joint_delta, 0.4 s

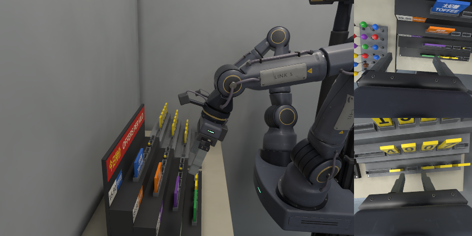R joints -11 4 -26 126 -24 28 2, 393 -309 124, 35 0 -94, -1 -100 0, 42. L joints 19 -3 12 102 -18 59 -5, 424 332 274, 34 0 -94, 0 -100 0, 107. Torso joints 473. Base. Camera 421 1008 620, 7 -94 -33, -100 -8 2

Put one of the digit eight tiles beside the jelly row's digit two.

R658543483415708500164500 L500500500500500500500500 B500500500
